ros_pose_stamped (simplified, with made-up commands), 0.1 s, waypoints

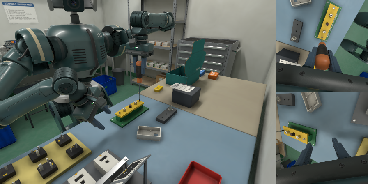R 377 -142 82, 3 50 -87, 37 -81 -45, 56. L 351 93 205, -1 0 -100, -99 -16 1, 29. Base. Camera 775 -405 413, -59 68 -43, 76 65 -1
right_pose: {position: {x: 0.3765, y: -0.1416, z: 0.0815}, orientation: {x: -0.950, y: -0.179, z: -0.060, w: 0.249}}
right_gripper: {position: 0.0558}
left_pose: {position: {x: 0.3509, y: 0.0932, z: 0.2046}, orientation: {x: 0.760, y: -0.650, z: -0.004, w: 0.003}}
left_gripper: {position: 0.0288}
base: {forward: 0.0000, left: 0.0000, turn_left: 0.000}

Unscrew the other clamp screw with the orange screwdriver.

right_pose: {position: {x: 0.3769, y: -0.1410, z: 0.0820}, orientation: {x: -0.949, y: -0.179, z: -0.061, w: 0.250}}
left_pose: {position: {x: 0.3512, y: 0.0922, z: 0.2024}, orientation: {x: 0.967, y: -0.255, z: -0.001, w: 0.003}}
left_gripper: {position: 0.0000}
base: {forward: -0.0005, left: -0.0002, turn_left: 0.000}
